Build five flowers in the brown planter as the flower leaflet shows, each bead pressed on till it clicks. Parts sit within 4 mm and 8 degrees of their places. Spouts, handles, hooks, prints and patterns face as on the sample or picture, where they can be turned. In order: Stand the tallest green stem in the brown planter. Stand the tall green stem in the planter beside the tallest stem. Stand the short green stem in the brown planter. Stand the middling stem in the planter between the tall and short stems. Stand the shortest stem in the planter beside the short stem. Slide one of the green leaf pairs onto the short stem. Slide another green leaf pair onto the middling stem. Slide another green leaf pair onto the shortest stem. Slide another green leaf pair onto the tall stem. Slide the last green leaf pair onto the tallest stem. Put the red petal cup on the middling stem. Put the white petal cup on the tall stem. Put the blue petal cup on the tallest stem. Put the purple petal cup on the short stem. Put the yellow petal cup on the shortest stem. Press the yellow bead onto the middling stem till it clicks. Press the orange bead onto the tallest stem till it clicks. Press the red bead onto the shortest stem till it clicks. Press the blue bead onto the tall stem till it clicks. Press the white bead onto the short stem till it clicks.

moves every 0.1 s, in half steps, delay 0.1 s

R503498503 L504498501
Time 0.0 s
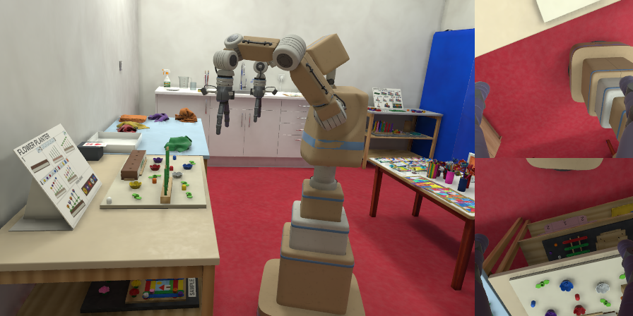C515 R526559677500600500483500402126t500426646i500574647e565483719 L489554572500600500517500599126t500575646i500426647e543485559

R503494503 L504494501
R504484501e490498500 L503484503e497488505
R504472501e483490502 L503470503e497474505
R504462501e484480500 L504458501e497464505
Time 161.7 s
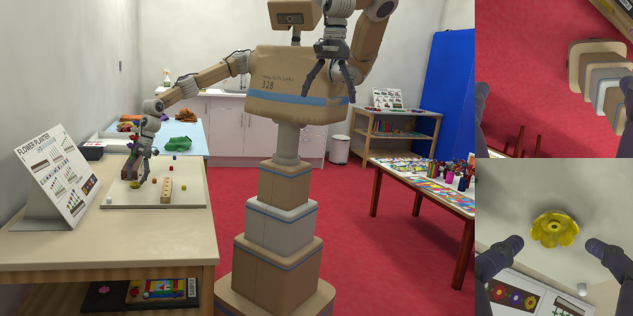C515 R400619603479594473579500439058t500464646i500538647e445527661 L563514504500600500425500567126t500575646i500426647e603445543

R505512503t500503500i500496500
R503506503t500503500
Rt500503499i500496499
R503498503t500502500
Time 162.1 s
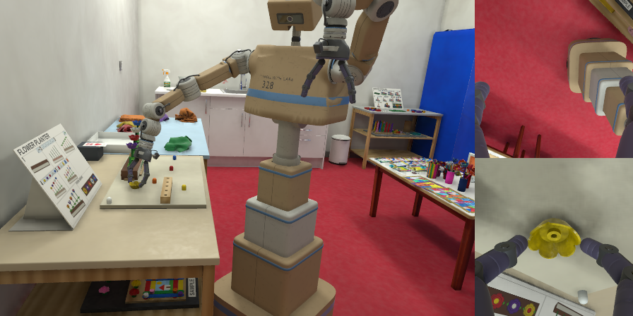C515 R400623603479594473580500439051t500466646i500534647e448529657 L563514504500600500425500567126t500575646i500426647e603445543

Rt500503500i500497500
Ri500497500
hold
Ri500496500
Rt500502500
Ri500497500
Ri500498500
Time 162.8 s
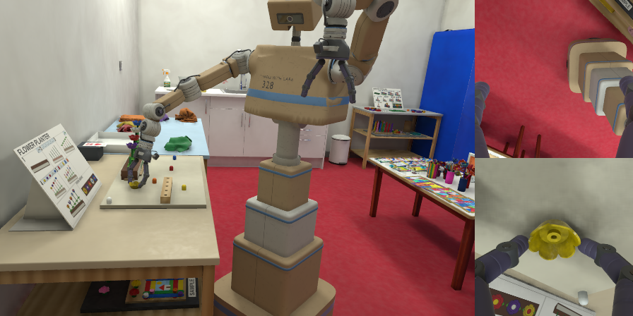C515 R400623603479594473580500439048t500468646i500532647e448529656 L563514504500600500425500567126t500575646i500426647e603445543

hold
R505496505t500501500i500499500
hold
R507496506
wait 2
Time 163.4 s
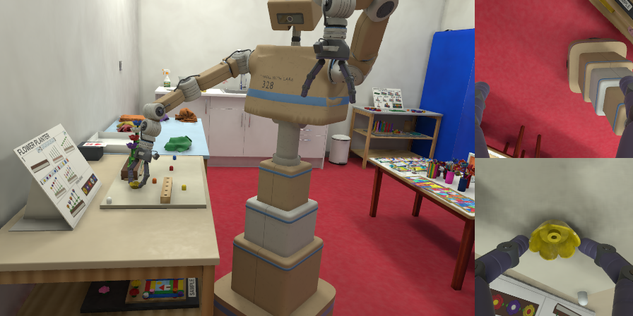C515 R400623603479594473580500439048t500468646i500532647e448529657 L563514504500600500425500567126t500575646i500426647e603445543

hold
R503486505498498500500
R502476509498496500500
R495458521498492500500
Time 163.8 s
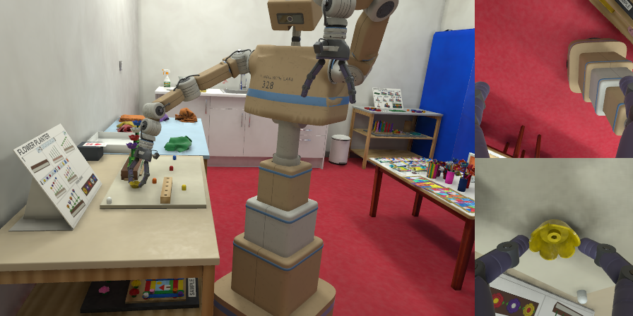C515 R400622603479594472580500440048t500468646i500532647e447529659 L563514504500600500425500567126t500575646i500426647e603445543

R489440534500486500500
R481424551500478500500
R477418560500472500500
R473412567500468500500
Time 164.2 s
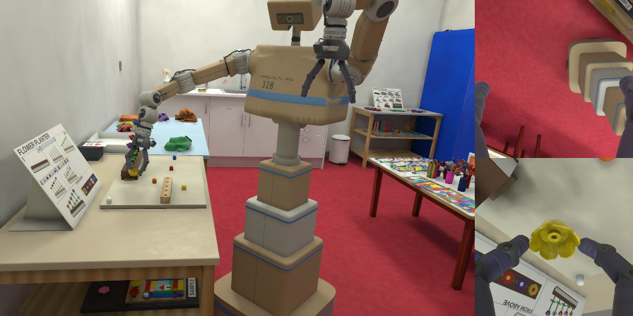C515 R396606613483594469588500453048t500468646i500532647e437520676 L563514504500600500425500567126t500575646i500426647e603445543

R473416567500468498500
R470428573500466498500
R470446571500466500500
R474472562500470500500
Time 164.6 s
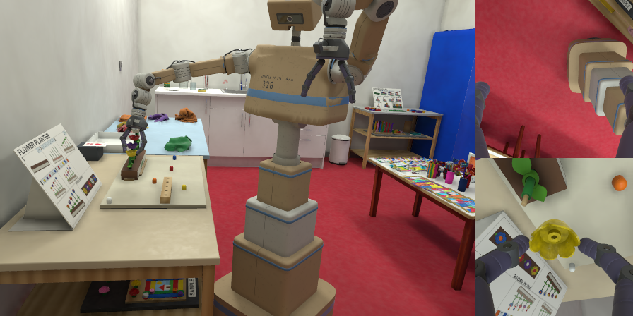C515 R390593626491594466596500474048t500468646i500532647e434512685 L563514504500600500425500567126t500575646i500426647e603445543

R482496547500478500500
R492506525500488500500
R500506510
R503502503
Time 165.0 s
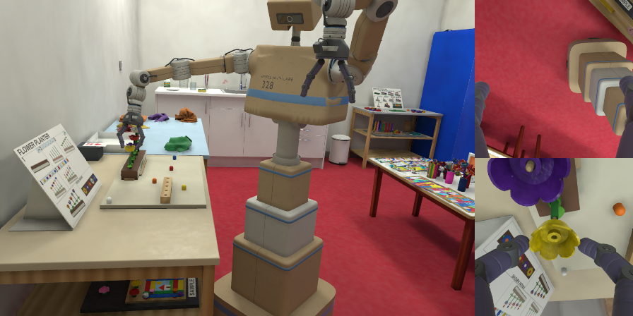C515 R386592634496594465599500487048t500468646i500532647e434509686 L563514504500600500425500567126t500575646i500426647e603445543

hold
hold
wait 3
R505496497
hold
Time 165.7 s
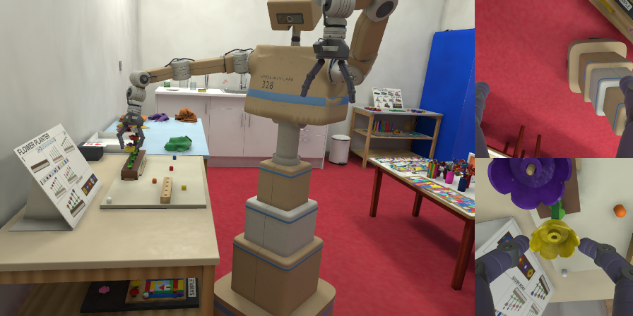C515 R386593634495594465599500487048t500468646i500532647e434509686 L563514504500600500425500567126t500575646i500426647e603445543

hold
hold
R504498501
R504500499502500500500
R504504499
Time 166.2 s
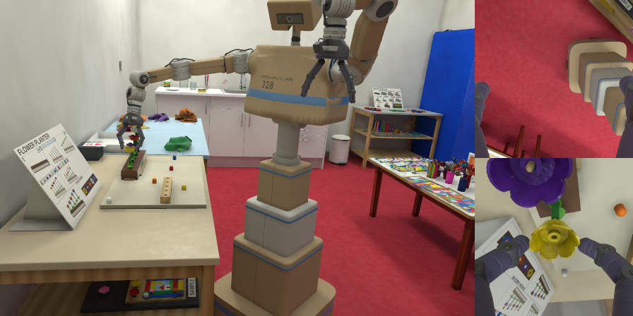C515 R386593634495594466599500487047t500468646i500532647e434510684 L563514505500600500425500567126t500575646i500426647e603445543

R504506499
R506506501
R506504501
R504504501
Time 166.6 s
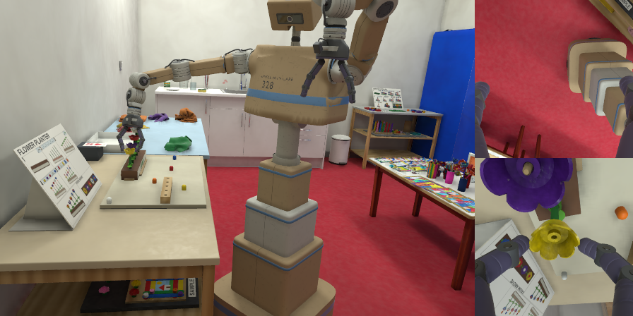C515 R386595634495594466599500487047t500468646i500532647e434511684 L563514504500600500425500567126t500575646i500426647e603445543

R504506501
R504508501
R506508501
R506506501
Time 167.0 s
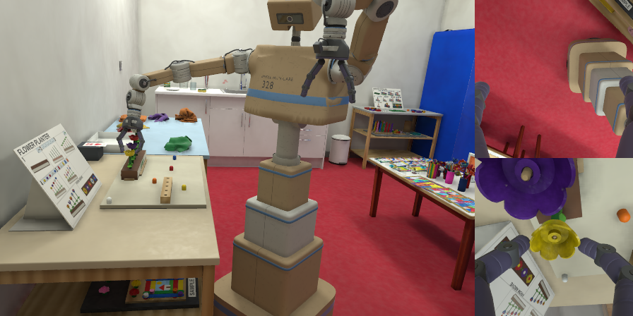C515 R386598634495594466599500487047t500468646i500532647e434512682 L563514504500600500425500567126t500575646i500426647e603445543

R504504501
hold
hold
hold
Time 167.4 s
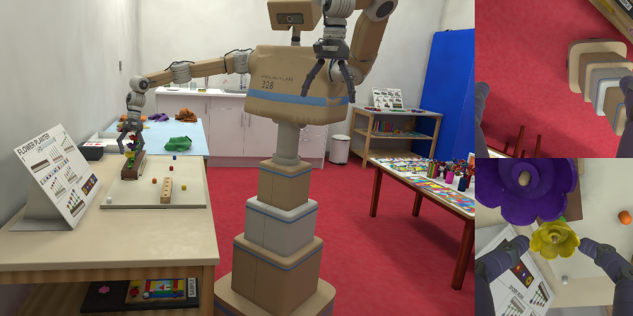C515 R386599634495594466599500487047t500468646i500532647e435512681 L563514504500600500425500567126t500575646i500426647e603445543

Rt500499500i500501500
Rt500496500i500504500
R506494501t500492500i500508500
R506492501t500492500i500508500
R506486501
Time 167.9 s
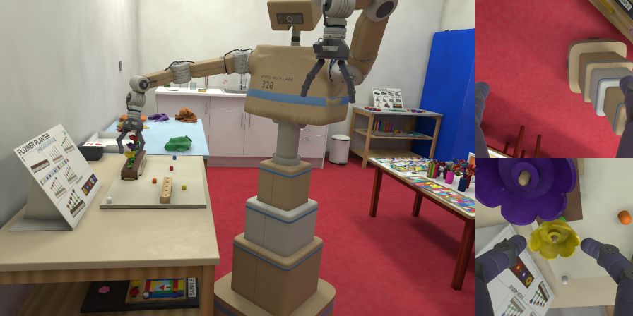C515 R386598634495594466599500487060t500461646i500538647e434512682 L563514504500600500425500567126t500575646i500426647e603445543

R513478499500496500500
R530464489502488499500
R548456479504480499500
R574466469504470499500
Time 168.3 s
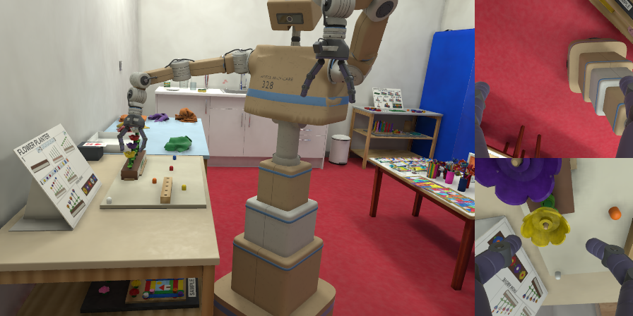C515 R389593632498594467600500493065t500459646i500540647e434510684 L563514505500600500425500567126t500575646i500426647e603445543

R593488459504460499500e498490500
R602512453506456500500
R604532454508454500500
R604542454506454501500
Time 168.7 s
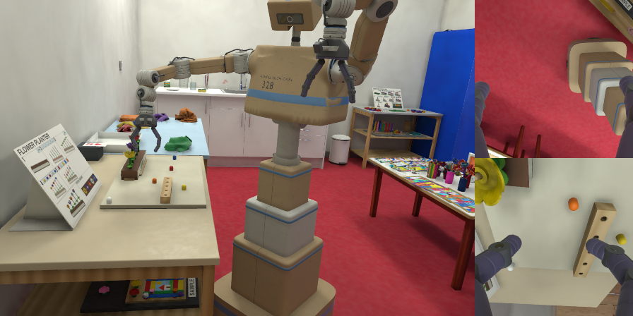C515 R409593623506596472597500523065t500459646i500540647e433508686 L563514505500600500425500567126t500575646i500426647e602445543

R600544455506456501500
R602544455506456501500
R602544455505456503500
R598546454505456503500
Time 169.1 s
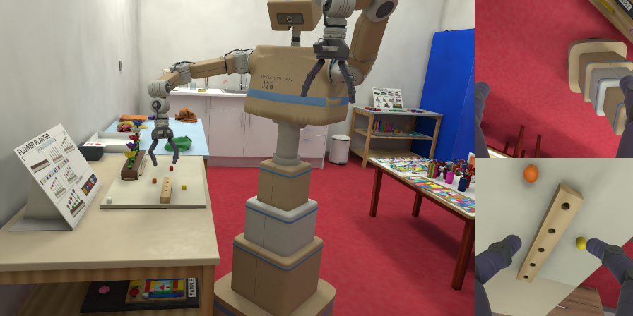C515 R434605612513597481582500558065t500459646i500541647e436515673 L563514504500600500425500567126t500575646i500426647e602445543

R588546460503460503500
R572546468501470502500
R550542480501480502500
R527530490501488502500
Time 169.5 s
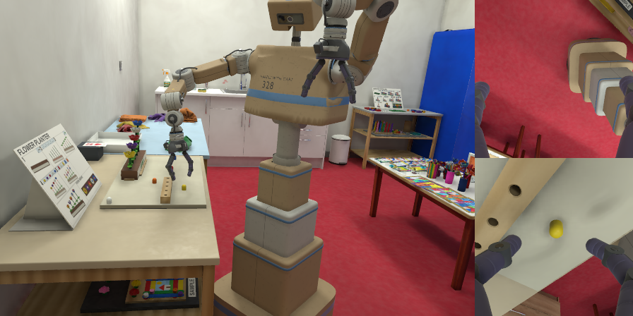C515 R449616604515598487566499575065t500459646i500541647e442521661 L563514504500600500425500567126t500575646i500426647e603445543

R509516498
R501506502
hold
R501498502
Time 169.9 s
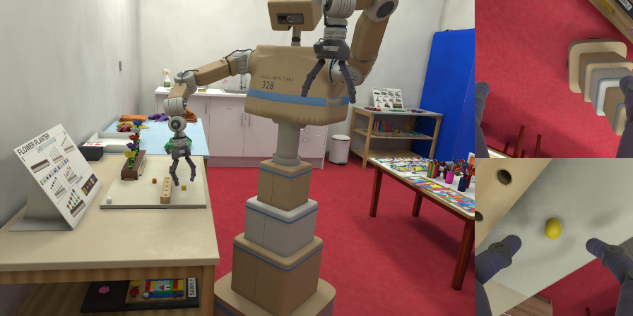C515 R450618604515598488564500577065t500459646i500541647e443522660 L563514504500600500425500567126t500575646i500426647e603445543

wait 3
R499496504
R497498503
R499498504
hold
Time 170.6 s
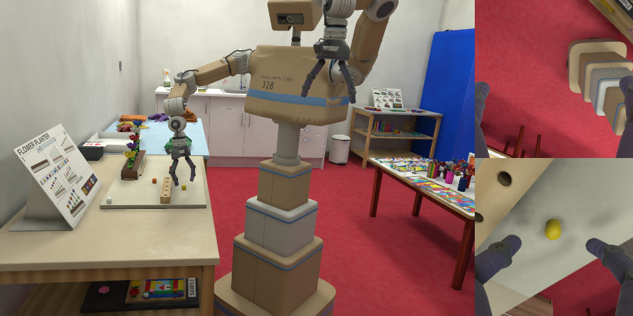C515 R450618604515598488564500577065t500459646i500541647e443522660 L563514504500600500425500567126t500575646i500426647e603445543

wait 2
R501498502t500505500i500495500
R501500502
R501504502t500505500i500495500
R501506502t500505500i500495500
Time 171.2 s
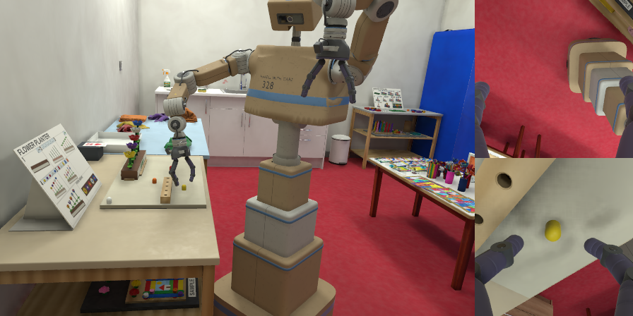C515 R450619604515598488564500577057t500463646i500537647e443523660 L563514504500600500425500567126t500575646i500426647e603445543

R501506502498500500500t500505500i500495500
R501506502t500505500i500495500
R501506502t500506500i500495500
R502506500500498500500t500506500i500494500
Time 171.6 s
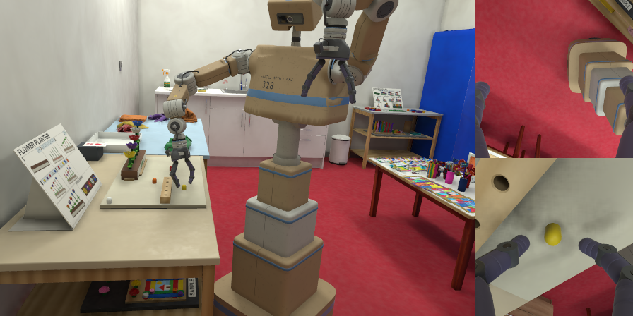C515 R450621604515598487564500577046t500469646i500532647e444524660 L563514504500600500425500567126t500575646i500426647e603445543

R502506500t500506500i500494500
R501504502t500506500i500494500
R501502502t500506500i500494500
R501502502t500506500i500494500
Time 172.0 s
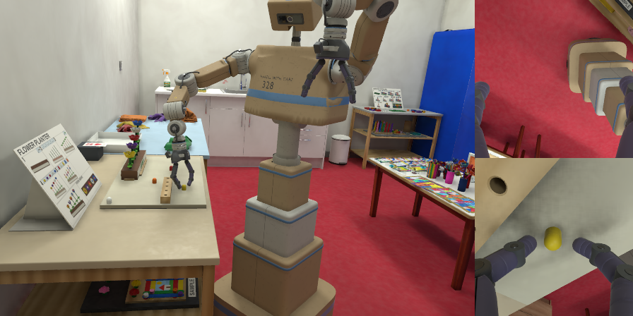C515 R450622604516598487564500577034t500475646i500526647e445525659 L563514504500600500425500567126t500575646i500426647e603445543

Rt500506500i500494500
Rt500506500i500494500
Rt500506500i500494500
Rt500506500i500494500
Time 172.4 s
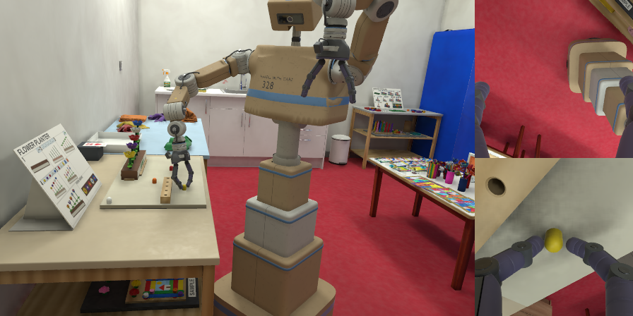C515 R450623604515598487564500577020t500483646i500519647e445525659 L563514504500600500425500567126t500575646i500426647e603445543

Rt500502499i500498499
Rt500507497i500489496
Rt500513494i500481491
Rt500517492i500475488
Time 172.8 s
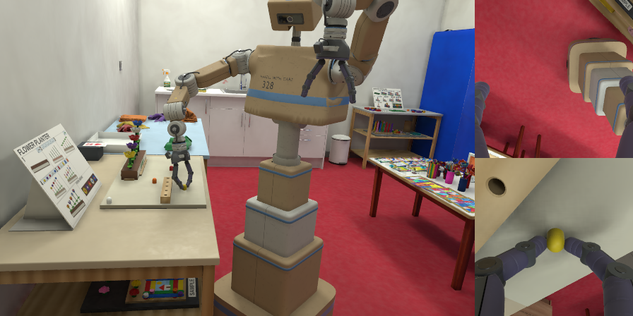C515 R450623604515598487564500577015t500486646i500517647e445525659 L563514504500600500425500567126t500575646i500426647e603445543

Ri500476489
hold
hold
R497490505500502500500
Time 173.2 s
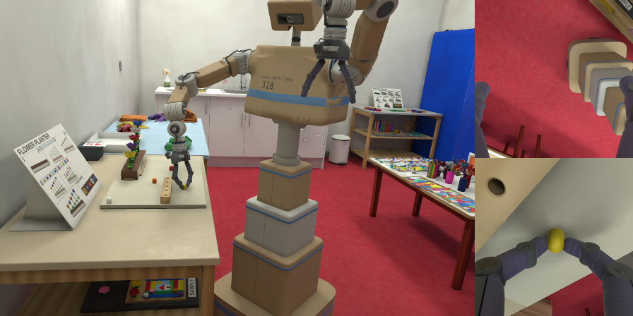C515 R450623604515598487564500577012t500487646i500516646e445525659 L563514504500600500425500567126t500575646i500426647e603445543

R491480510500504500500
R480466524500510500500
R463454540500516500500
R445446556500522500500
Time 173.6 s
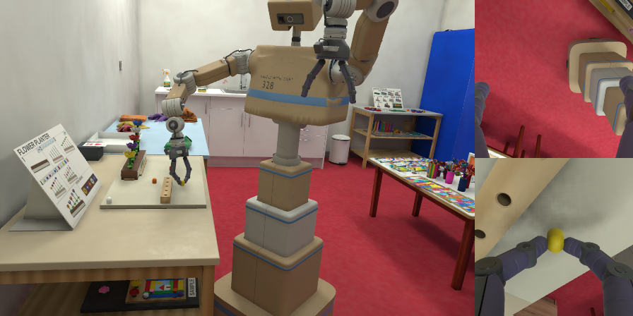C515 R445617609514598486569500572012t500487646i500516646e440521666 L563514504500600500425500567126t500575646i500426647e603445543

R434444566500528498500
R429446571500532498500e474458570
R428448575500532500500e479462567
R428450573500530500500
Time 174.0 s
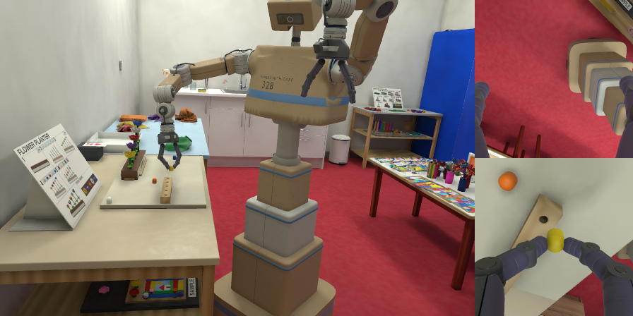C515 R431607622511598483582500557012t500487646i500516646e435515678 L563514504500600500425500567126t500575646i500426647e602445543

R428450573500530498500
R426450574500532500500
R429450571500532500500
R428450573502532500500
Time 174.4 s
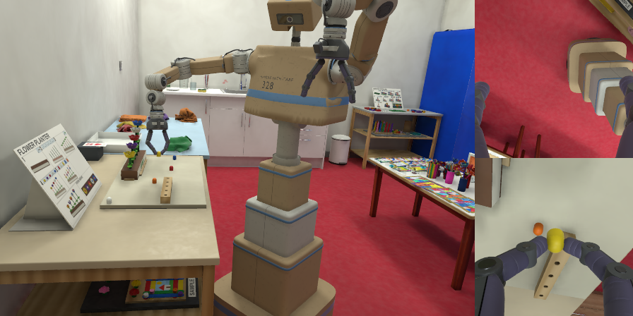C515 R415596637507598481593500536012t500487646i500516646e434508694 L563514504500600500425500567126t500575646i500426647e602446543

R429450571502532500500
R429448571500532500500
R429452571500530500500
R428458573502532500500
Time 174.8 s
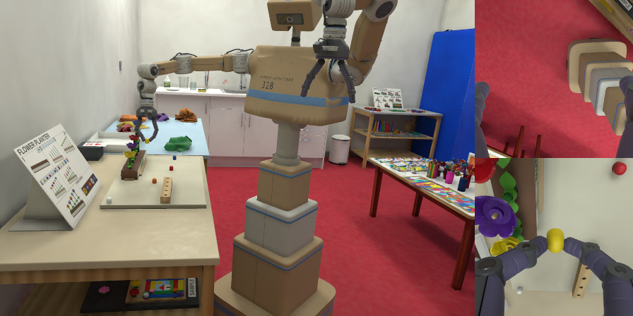C515 R396584655503598479600499509012t500487646i500516646e434502703 L563514505500600500425500567126t500575646i500426647e602446543

R431468569502530500500
R444484558502524500500
R458498543501520502500
R475504525501512502500e497496472
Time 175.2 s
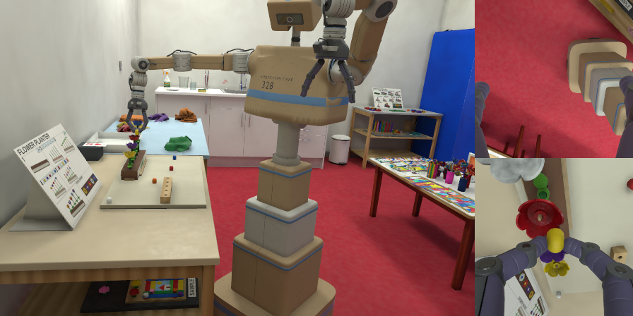C515 R383581668499598479599499489012t500487646i500516646e433500698 L563514505500600500425500567126t500575646i500426647e602446543

R493506511
R501502502
hold
R504496501
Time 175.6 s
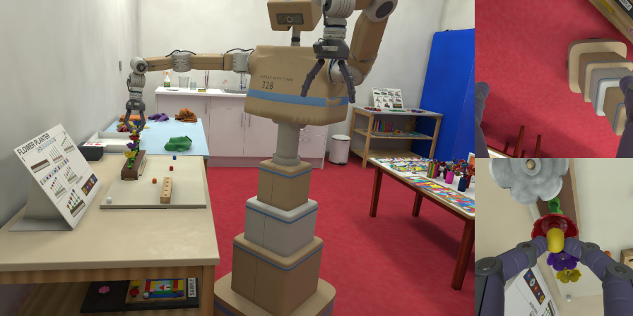C515 R381582669498598480599499488012t500487646i500516646e433500697 L563514504500600500425500567126t500575646i500426647e602446543

hold
hold
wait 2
R506496500
R509496498
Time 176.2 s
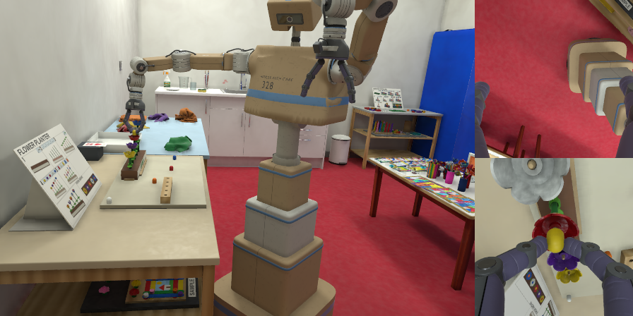C515 R381582669498598480599499488012t500487646i500516646e433500697 L563514505500600500425500567126t500575646i500426647e602445543

R509496498
hold
hold
R504498501
R504500501501502502500
